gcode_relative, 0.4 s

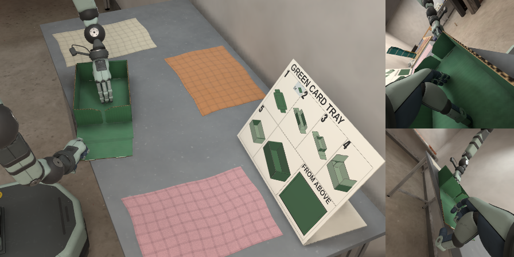R 296 -253 5, 21 33 -92, 49 78 39, 25, tips 13 13 90, 13 66 91, 5 37 62, -9 34 56. L 416 33 12, 2 -4 -100, 4 100 -4, 81, tips 13 13 102, 18 -89 104, 4 -88 104, -11 -90 102. Base. Camera 307 -1219 982, 25 69 -68, 95 -32 2

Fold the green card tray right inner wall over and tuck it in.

T1 G91 G1 X0.4 Y-0.1 Z-0.1 A0.0 B0.0 C0.0 S25.7
T2 G91 G1 X0.6 Y0.2 Z0.8
T2 M100 (thumb) 0.2 -1.7 0.8
T2 M100 (middle) -0.6 -1.5 0.1
